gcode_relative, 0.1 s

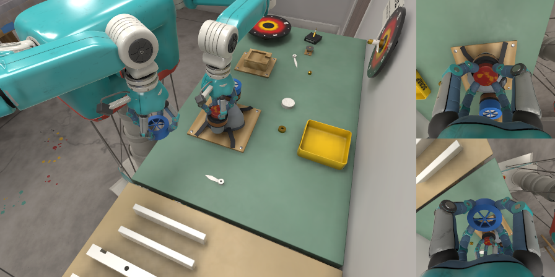R 392 -156 1088, -1 0 -100, -50 87 1, 50, tips 0 -32 122, 30 0 122, 0 32 122, -34 0 122. L 428 33 1016, 0 0 -100, -57 -82 0, 37, tips 0 25 122, 25 0 123, 0 -25 123, -25 0 123. Base. Camera 743 -371 1528, -41 47 -78, 77 64 -3

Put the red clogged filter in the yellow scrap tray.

T1 G91 G1 X0.0 Y0.0 Z0.0 A0.0 B0.0 C0.0 S35.5
T2 G91 G1 X0.3 Y-0.4 Z1.7 A0.0 B0.0 C0.0 S22.0
